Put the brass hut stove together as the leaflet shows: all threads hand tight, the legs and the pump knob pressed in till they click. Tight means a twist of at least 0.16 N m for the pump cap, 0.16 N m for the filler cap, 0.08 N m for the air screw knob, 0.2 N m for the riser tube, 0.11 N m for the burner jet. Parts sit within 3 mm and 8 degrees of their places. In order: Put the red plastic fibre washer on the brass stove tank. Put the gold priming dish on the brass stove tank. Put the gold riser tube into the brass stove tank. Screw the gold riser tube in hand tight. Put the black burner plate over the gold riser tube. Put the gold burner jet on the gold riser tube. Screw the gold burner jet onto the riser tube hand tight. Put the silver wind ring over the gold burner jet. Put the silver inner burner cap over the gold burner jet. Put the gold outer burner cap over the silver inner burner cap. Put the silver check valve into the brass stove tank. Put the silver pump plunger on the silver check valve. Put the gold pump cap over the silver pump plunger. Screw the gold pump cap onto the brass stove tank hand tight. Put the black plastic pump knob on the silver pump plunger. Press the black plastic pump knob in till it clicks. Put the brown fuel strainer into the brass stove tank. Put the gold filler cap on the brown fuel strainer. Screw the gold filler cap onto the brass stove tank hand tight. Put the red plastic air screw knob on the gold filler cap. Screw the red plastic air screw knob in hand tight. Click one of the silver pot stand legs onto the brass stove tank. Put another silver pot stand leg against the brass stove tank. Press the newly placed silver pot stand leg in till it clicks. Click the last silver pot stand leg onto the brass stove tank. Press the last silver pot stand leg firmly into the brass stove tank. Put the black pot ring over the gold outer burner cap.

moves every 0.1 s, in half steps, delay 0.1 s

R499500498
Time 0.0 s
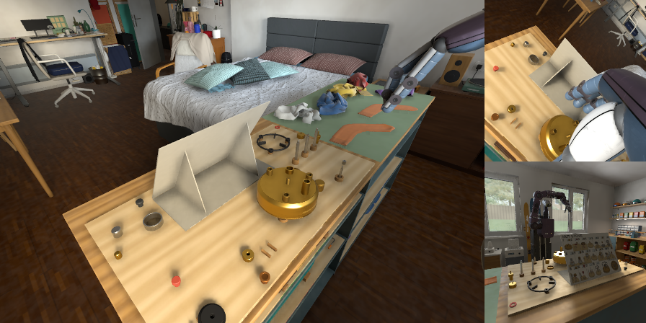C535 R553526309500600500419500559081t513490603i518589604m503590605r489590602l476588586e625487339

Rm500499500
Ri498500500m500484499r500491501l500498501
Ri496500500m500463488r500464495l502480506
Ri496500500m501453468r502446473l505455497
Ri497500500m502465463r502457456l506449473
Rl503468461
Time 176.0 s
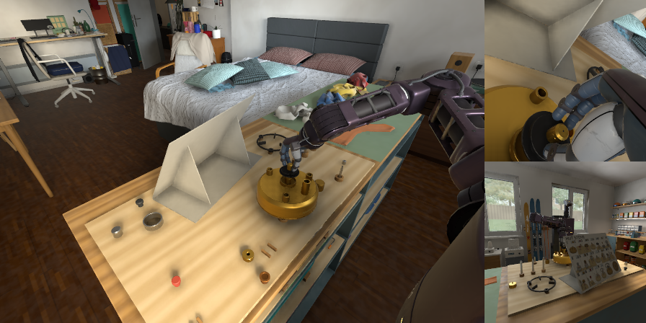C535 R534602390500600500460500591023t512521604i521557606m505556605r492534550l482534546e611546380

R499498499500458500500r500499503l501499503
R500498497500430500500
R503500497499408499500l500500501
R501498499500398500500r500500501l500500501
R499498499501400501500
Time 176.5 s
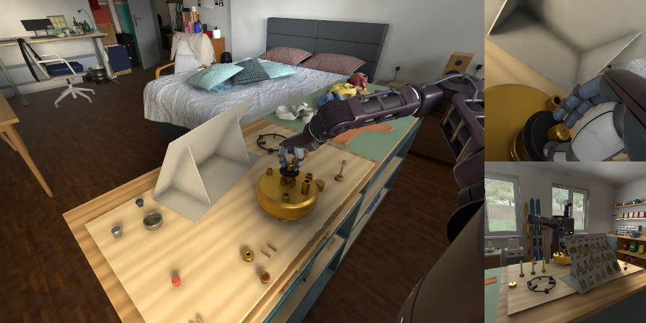C535 R535602390501600499423501563022t513522604i520557606m505556605r492534555l482533549e620548378

R497498500501404501500
R497498500500408500500
R499498499499408501500
R499500499500402500500
R497500497500392500500
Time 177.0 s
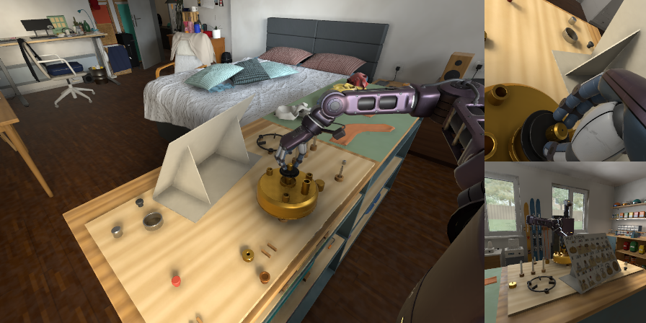C535 R535602390501600500402501481022t513522604i520557606m505556605r492534556l482533550e620551378

R497500497500394500500e421498520
R497498497499406501500
R499498496500434500500
R500500494500470500500e475496503
hold
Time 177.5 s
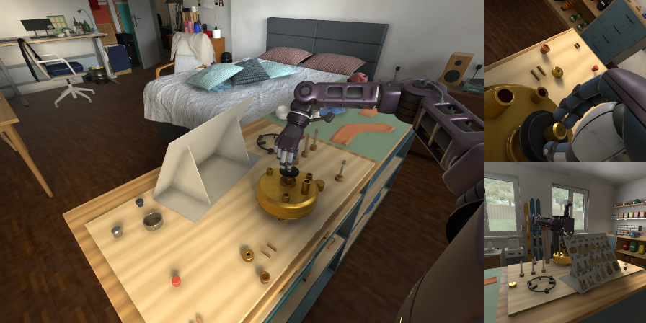C535 R534602390500600500449499414022t513522604i520557606m505556605r492534556l482533550e602552382

hold
R501498499501500499500
hold
Rt500505500i500494500m500496501
hold
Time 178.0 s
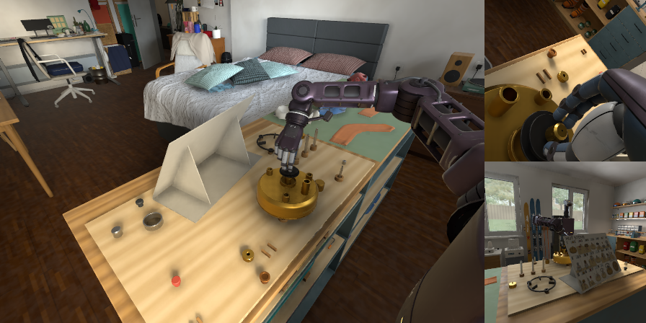C535 R535601390500600500451500413022t513522604i520557606m505556605r492534556l482533550e601551382

Ri500494500m500495500
Rt500504500i500494500m500494500
Rt500502499i500498499m500498499
Rt501507498i499496498m500498498r500500498l500500499
Rt501512496i499495497m500496497l501500498
